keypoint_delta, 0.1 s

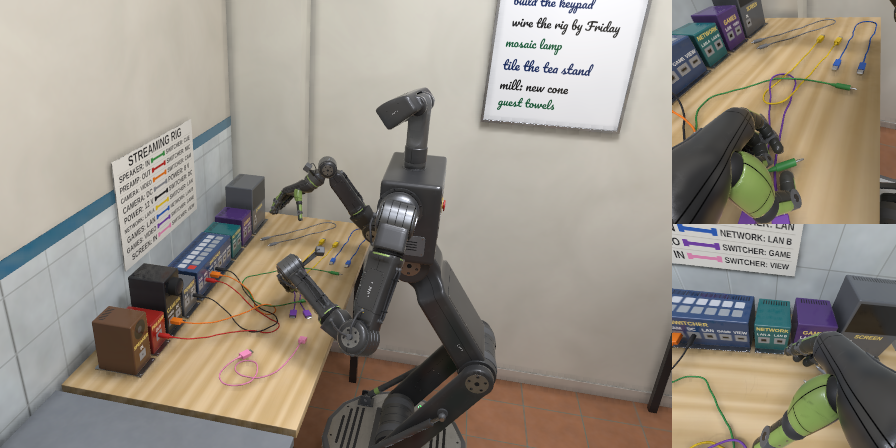R -145 846 1911, -22 88 -42, -87 2 50, 96, tips 15 -12 123, 21 106 124, 4 106 125, -13 107 122, -28 104 102. L -53 977 1603, 42 88 22, 46 0 -89, 11, tips 17 -28 106, 17 -66 107, 7 -43 74, -10 -40 66, -21 -39 59. Base. Camera 1826, 2 42 91, 100 -4 0

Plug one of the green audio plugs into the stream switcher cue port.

R500500500500500500500500500t500500500r500500500l500500500 L496521510498500504502500496t500501501i500500501m500500501r500500501l500501500 B500500500
